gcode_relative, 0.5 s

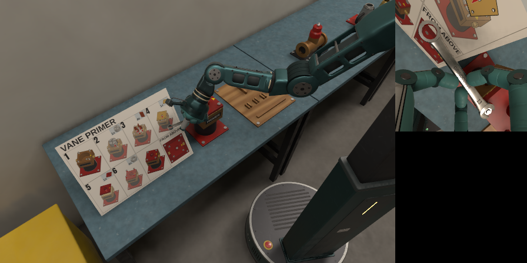R 221 544 157, 24 24 -94, 80 -60 5, 12, tips 0 -13 135, 15 9 137, -12 7 135. Base. Camera -452 591 950, 62 -8 -78, -15 -99 -2

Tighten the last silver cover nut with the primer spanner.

G91 G1 X4.0 Y2.8 Z0.8 A-0.1 B1.0 C-3.7 S0.0
